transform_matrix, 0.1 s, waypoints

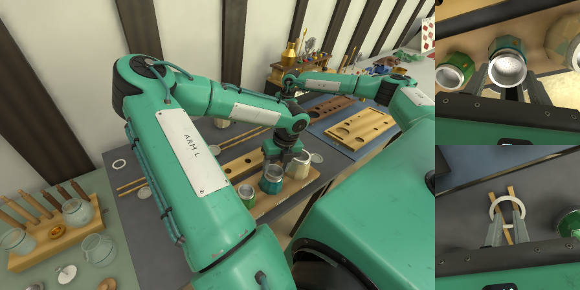R 645 -440 35, 1 1 -100, -99 13 -1, 17. L 362 -86 115, 0 1 -100, -42 -91 -1, 61. Base. Camera 109 314 619, 62 -40 -68, -55 -84 0
right matrix: -0.129 -0.992 0.006 0.645 -0.992 0.129 0.005 -0.440 -0.006 -0.005 -1.000 0.035; gripper: 0.017
left matrix: 0.906 -0.423 -0.004 0.362 -0.423 -0.906 0.009 -0.086 -0.007 -0.006 -1.000 0.115; gripper: 0.061
base: 0.000 0.000 0.000

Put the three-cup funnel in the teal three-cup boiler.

right matrix: -0.129 -0.992 0.006 0.645 -0.992 0.129 0.001 -0.440 -0.002 -0.006 -1.000 0.022
left matrix: 0.906 -0.423 -0.003 0.363 -0.422 -0.906 0.010 -0.086 -0.007 -0.008 -1.000 0.101; gripper: 0.052
